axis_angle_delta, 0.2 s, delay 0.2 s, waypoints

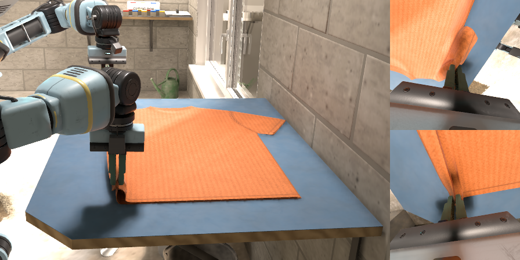R 536 -242 855, -4 0 -100, 100 1 -4, 6. L 489 242 933, -3 0 -100, -99 -17 3, 4. Base. Camera 583 -1137 1302, 12 93 -35, 99 -12 3

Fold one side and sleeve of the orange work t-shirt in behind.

right position: 1.9 0.1 0.6; rotation: 0.03 1.00 0.00 3.9; gripper: 0.7
left position: 5.7 0.0 1.6; rotation: -0.05 0.47 -0.88 9.0; gripper: 0.1
base: 0.0 0.0 0.0
